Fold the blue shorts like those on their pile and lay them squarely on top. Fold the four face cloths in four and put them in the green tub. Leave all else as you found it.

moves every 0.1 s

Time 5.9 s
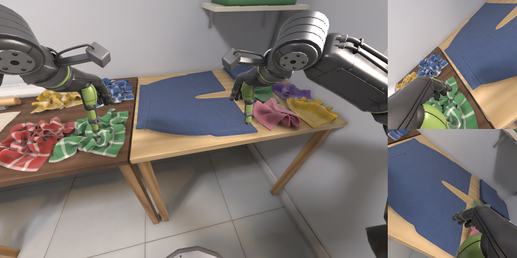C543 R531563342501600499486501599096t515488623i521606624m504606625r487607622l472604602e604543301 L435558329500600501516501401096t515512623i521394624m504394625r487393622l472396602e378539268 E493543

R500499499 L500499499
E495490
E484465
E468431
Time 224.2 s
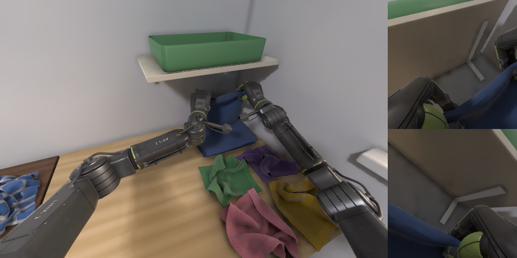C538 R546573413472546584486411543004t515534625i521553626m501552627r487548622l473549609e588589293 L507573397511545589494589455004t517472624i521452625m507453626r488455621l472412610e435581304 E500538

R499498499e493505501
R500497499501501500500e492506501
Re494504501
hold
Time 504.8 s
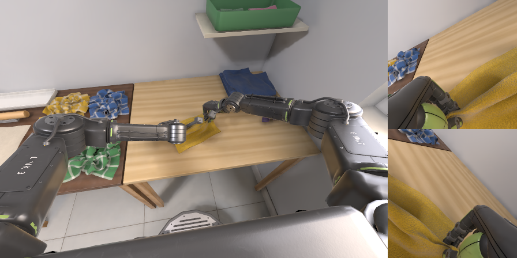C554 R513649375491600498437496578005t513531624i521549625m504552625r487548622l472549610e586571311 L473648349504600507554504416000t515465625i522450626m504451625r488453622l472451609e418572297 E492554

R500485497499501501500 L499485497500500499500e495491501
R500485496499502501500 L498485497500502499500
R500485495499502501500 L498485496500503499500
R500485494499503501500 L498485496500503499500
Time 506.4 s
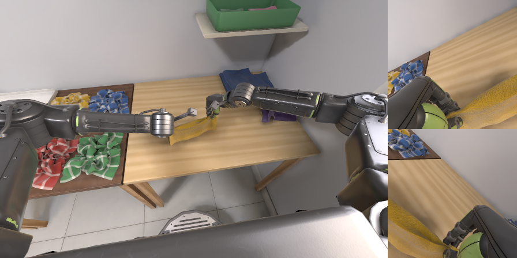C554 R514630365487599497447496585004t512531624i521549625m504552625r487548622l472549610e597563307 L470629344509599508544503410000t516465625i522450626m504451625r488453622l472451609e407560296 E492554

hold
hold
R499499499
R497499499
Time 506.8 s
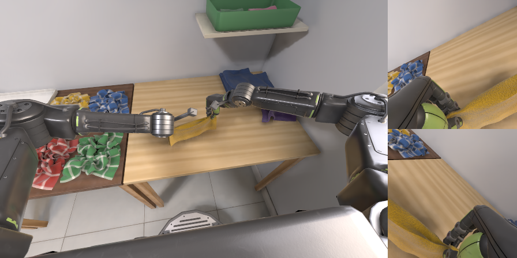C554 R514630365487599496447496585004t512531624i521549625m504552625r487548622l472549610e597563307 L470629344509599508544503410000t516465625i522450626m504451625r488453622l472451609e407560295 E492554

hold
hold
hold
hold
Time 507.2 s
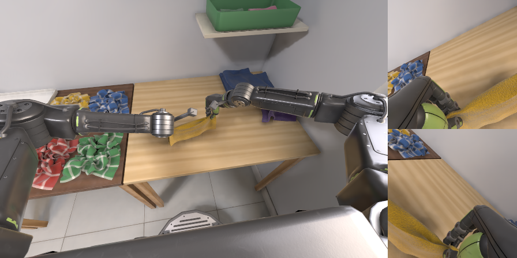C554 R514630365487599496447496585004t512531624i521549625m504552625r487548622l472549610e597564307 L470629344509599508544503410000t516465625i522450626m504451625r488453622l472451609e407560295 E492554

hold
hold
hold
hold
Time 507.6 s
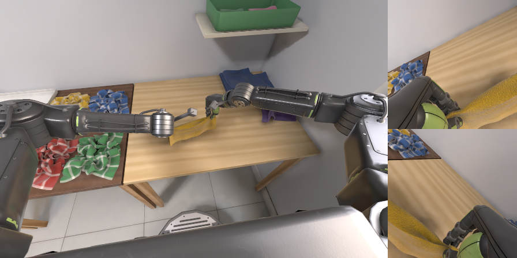C554 R514630365487599496447496585004t512531624i521549625m504552625r487548622l472549610e597564307 L470629344509599508544503410000t516465625i522450626m504451625r488453622l472451609e407560295 E492554

hold
hold
hold
hold
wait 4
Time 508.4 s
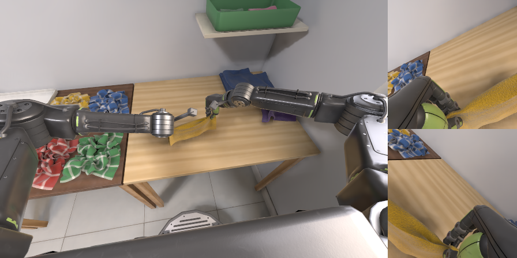C554 R514630365487599496447496585004t512531624i521549625m504552625r487548622l472549610e597564307 L470629344509599508544503410000t516465625i522450626m504451625r488453622l472451609e407560295 E492554

R500498495500502500500 L499499496500501499500
R500498490500503500500 L499499493500502499500
R501499484500503500500 L498499490500503500500
R502499481500504500500 L498499487500504499500
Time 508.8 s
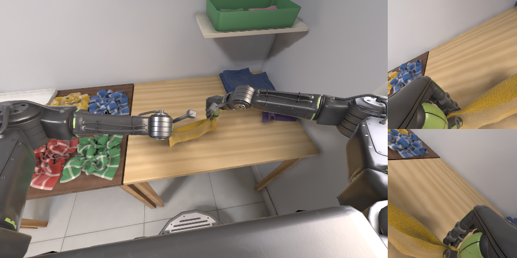C554 R514630362487599497450496586004t512531624i521549625m504552625r487548622l472549610e598564306 L470629341510599508542503409000t516465625i522450626m504451625r488453622l472451609e405560294 E492554

R502499479499504501500 L497499486501504499500
R501499478499504501500e507501494 L497499486501504499500
R501499479500504500500e506500495 L498499486500505499500
R501500479500504500500 L498499486500505499500
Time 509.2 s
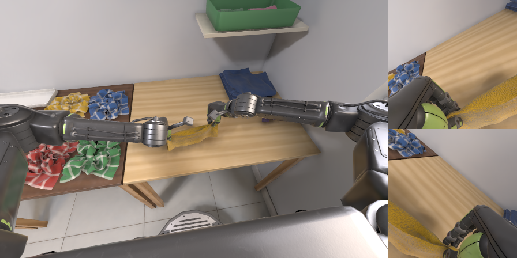C554 R515630353486599497456496590004t512531624i521549625m504552625r487548622l472549610e602565303 L469629336512599508535503407000t516465625i522450626m504451625r488453622l472451609e401560292 E492554

R501500479499504501500 L497500486500504499500
R500500479499504501500 L497500486500504499500
R500500480499504500500 L497500486500504499500e494496496
R501500479499504500500 L498500485500504499500e493496496
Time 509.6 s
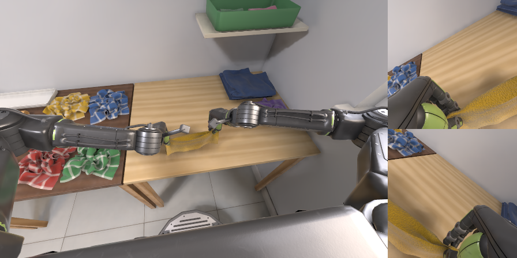C554 R516630345485599497462496592004t512531624i521549625m504552625r487548622l472549610e605567300 L469629330513599507530503405000t516465625i522450626m504451625r488453622l472451609e398560290 E492554

R501499479500504500500 L497499486500504500500e492499495
R500500479499504501500 L497500485500505500500
R500500480499504501500 L497500485500504499500
R499501479499503500500 L497500486499503499500
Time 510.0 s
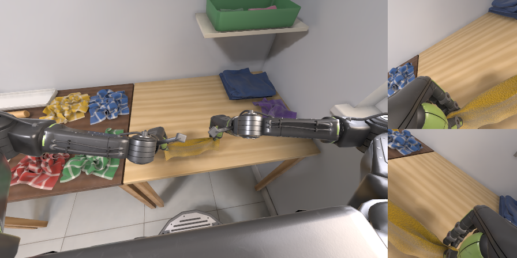C554 R516630336483599498468497595004t511531624i521549625m504552625r487548622l472549610e607569297 L468629324514599507523503403000t516464625i522450626m504452625r488453622l472451609e394560287 E492554

R499501479499503499500 L497501486499503499500
R499501479499503500500 L496501485499504499500
R498501479499503500500 L496501485499504499500
R498502479499503500500 L497501485499503500500
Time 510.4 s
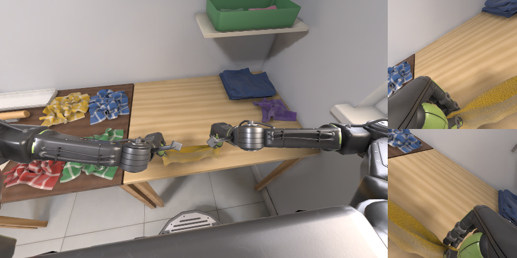C554 R516631327483599497472498596004t511531624i521549625m504552625r487548622l472549610e607572295 L467630318516599504518501402000t516464625i522450626m504452625r488453622l472451609e391561284 E492554

R498502479499503500500e498504500 L498502485499503500500e495499496
R500503479498503500500 L498502485499503499500e495499495
R500502480498502500500 L499502484499503499500e495501495
R501503480499502500500 L500502483499503499500
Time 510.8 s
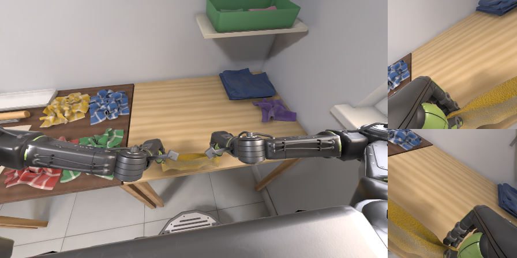C554 R516633319483598496476500597004t511531624i521549625m504552626r487548622l472549610e607574295 L467632312517599502514500401000t516464625i522450626m504452625r488453622l472451609e389562282 E492554

R502503478499502499500 L501502481499503500500
R503503477m501491495 L502503479499502500500
R503504477498500500500 L503504478
R503505478498500500500 L503504480498501500500e502507500
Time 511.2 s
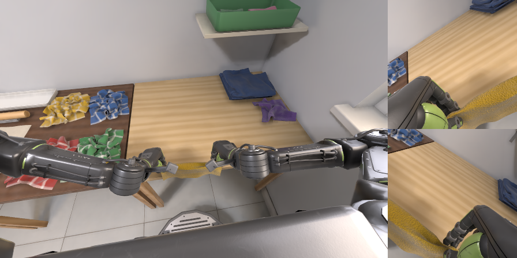C554 R517634309483598495478501598004t511531624i521549625m505552625r487548622l472549610e608577292 L468633303517599501511499401000t516464625i522450626m504452625r488453622l472451609e389565281 E492554

R503506482498501499500 L502506483e502505501
R502508487 L501508488499501500500
R500513493 L501513493
R500518496 L500517496
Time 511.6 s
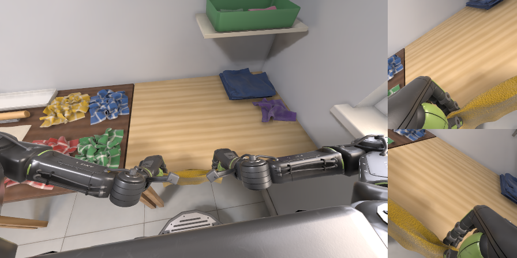C554 R518638304484598493479503598004t511531624i521548625m505552625r487548622l472549610e608580290 L469637298517599499510497401000t516465625i522450626m504452625r488453622l472451609e390569281 E492554

R500518498 L499518498
R500516500 L499516500
R500512506e498500502 L499512506e501502501
R499507513e497497506 L498508512e500496502
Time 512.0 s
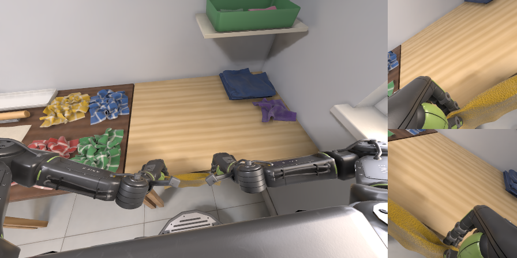C553 R518646305484598493479503598004t511531624i521548625m505552625r487548622l472549610e607582290 L468645299517599498510497401000t516465625i522450626m504452625r488453622l472451609e391572281 E492554

R497504519e497496507 L497505519e499494503
R497503522 L496503522e499493502
R497502522 L496502522e499492503
R497502520 L497501520499500500500
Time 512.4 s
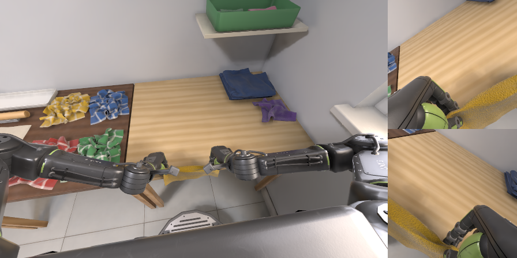C554 R517648313484598493479504598004t511531624i521548625m505552625r487548622l472549610e605581292 L467647308517599498510497401000t516465625i522450626m504452625r488453622l472451609e391570281 E492554

R497501519 L498501519
R497500519499500499500 L497500519
R497500519 L497500519
R498500519 L497500519500500500500
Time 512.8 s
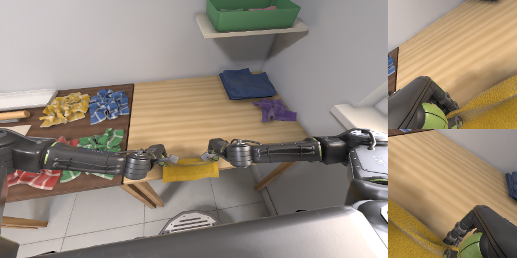C554 R515649322485598492479505598004t511531624i521548625m505552625r487548622l472549610e603580296 L466648317517599497510495401000t516465625i522450626m504452625r488453622l472451609e391567283 E492554

R498500519 L497500519e504492506
R497500519500500499500 L497500519499500501500
R497501519 L497501519
R497501519499499499500e492495510 L497502518499500501500
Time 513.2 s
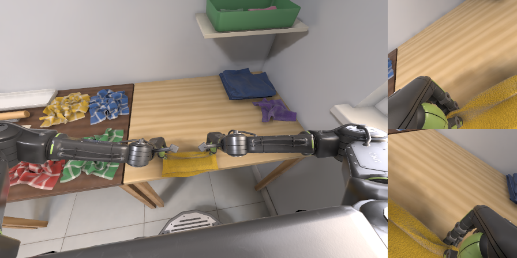C554 R514650331486599491479505598004t511531624i521548625m505552625r487548622l472549610e600580298 L464648325516599496510494401000t516465625i522450626m504452625r488453622l472451609e393565285 E492554

R497502519498499498500e491495511 L497502518498501501500
R497503518e490497510 L497503519498501501500
R497503518499500498500 L497504519498500501500
R498503518499500498500 L498503518498500501500
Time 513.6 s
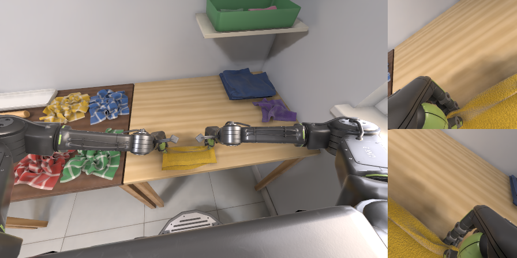C554 R512651339488599489478509597004t511531624i521548625m505552625r487548622l472549610e596578303 L463650334514599492509491401000t516465625i522450626m504452625r488453622l472451609e396563288 E492554

R498503514499500499500 L498502514499500501500
R498502510499500499500 L499502510
L499501504500500501500
L499499500
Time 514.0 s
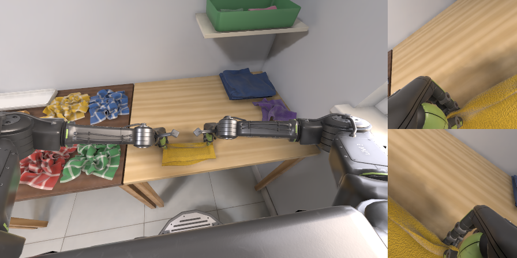C554 R511653344490599487478511597004t511531624i521548625m505552625r487548622l472549610e593578305 L462652338513599491509489401000t516465625i522450626m504452625r488453622l472451609e398563290 E492554

hold
hold
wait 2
R501500500
hold
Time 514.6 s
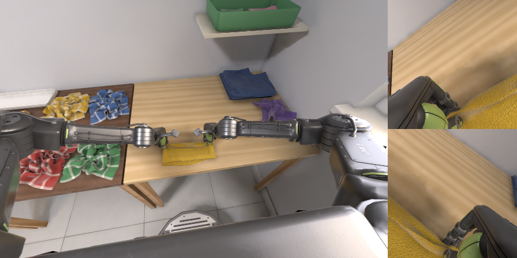C554 R512653344490599487478510597004t511531624i521548625m505552625r487548622l472549610e593578305 L462651339513599491509490401000t516465625i522450626m504452625r488453622l472451609e398563290 E492554

hold
hold
R500498500t507528490i498487494m499494497r500502500l499503500 L500499501t502473488i497515493m500504497r499497500l500497500
R500498502501500500500t505511497i500504500m499508500r500510501l498512502 L499498502t500492496i499496500m499490500r499486502l498488502
R500498503t504491500i500524502m499520501r498528502l498525501 L499498503501500500500t498515500i500480501m499475501r499474502l498475501
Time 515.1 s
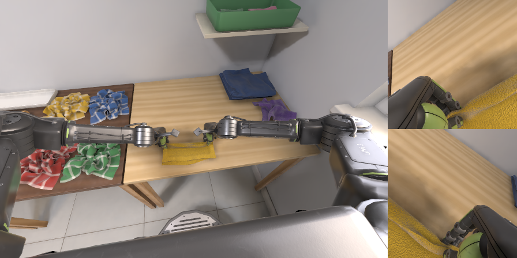C554 R512652345490599488478510597005t512531624i523549625m504554625r487551623l471552610e593578305 L462651339513599491509490401000t517464624i526450626m504449624r487449622l472447610e398563290 E492554

R499498503501500500500t503483500i499527501m500524500r499527500l500526500 L499498503t497523501i495473500m500471501r500476500l500474500
R499497503t502479500i499526498m500520499r501519498 L500498502501500500500t499526501i497475499r501485499
R499497502501500499500t500487500i498514498m500511499r502509498l501509499 L500497502t500513500i498486499r501492498l501491499
R499498502t500496500i499506499l502506499 L499497502501500501500t500503499r501493499l501495499
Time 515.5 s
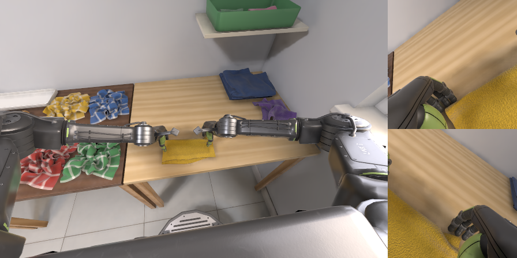C554 R512652346490599489478509597050t515514624i521579625m504579625r487578622l471578610e592578305 L462651341512599492509491401051t515487625i521421626m504421626r487425622l471422610e399563290 E492554

R499498502501500500500 L499498503
R499498502 L500498503501500500500t500499500i500501500r500497500
R500498502501500500500i500499500 L500498502501500500500
R500497502 L499498502
